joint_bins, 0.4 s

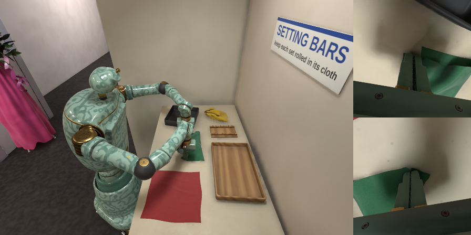R joints 94 26 -82 88 120 -115 12, 553 -114 14, 0 0 -100, -100 4 0, 0. L joints 102 24 -93 86 -123 104 119, 555 97 14, -1 -1 -100, 100 -2 -1, 2. Torso joints 226. Base. Camera 577 -816 786, -7 82 -57, 100 5 -5

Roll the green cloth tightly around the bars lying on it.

135 128 129 126 137 124 128 0 135 128 129 127 131 134 123 7 128 128 128 128
